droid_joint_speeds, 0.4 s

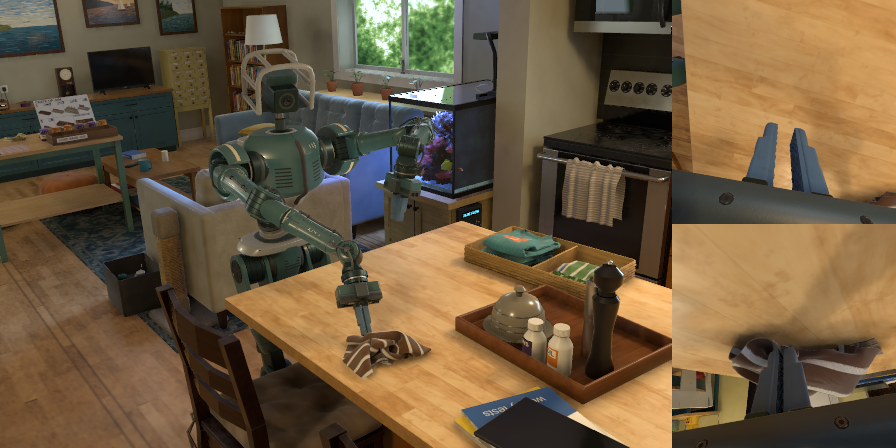R joints 88 11 -121 38 71 -46 69, 755 -238 32, 63 -27 -73, 37 93 -3, 2. L joints 106 29 -97 83 113 -86 -35, 502 94 194, -6 -20 -98, 100 3 -7, 15. Torso joints 458. Base. Camera 1923 -1150 843, -77 55 -33, 60 80 -5

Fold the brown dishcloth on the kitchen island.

[0.21, 0.19, 0.00, 0.46, -0.07, -0.11, 0.10, 0.95, 0.00, 0.05, 0.00, 0.04, -0.01, 0.00, 0.00, 0.87, 0.000, 0.000, 0.000, 0.000]
